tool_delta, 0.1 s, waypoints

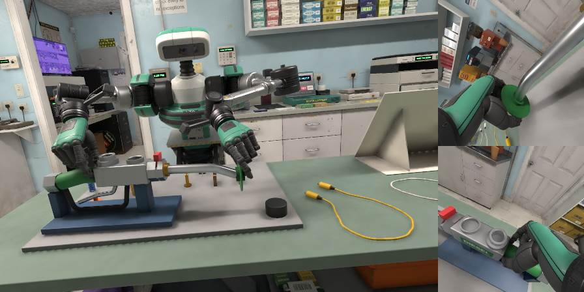R -321 186 570, 26 96 1, 1 0 -100, 20, tips 15 21 125, 15 69 125, 7 45 63, -10 43 56, -22 41 51. L 46 220 566, 37 90 -23, -9 28 96, 33, tips 15 -13 124, 15 -79 125, 6 -44 74, -10 -41 66, -21 -39 59. Base. Camera 329, -2 26 97, 100 9 0

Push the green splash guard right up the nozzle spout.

R499500504500500500485t501515497i502486496r500500500l500500500 L500500500501512500485t501489499i501510499m500500497r500500498l501500497 B500500500
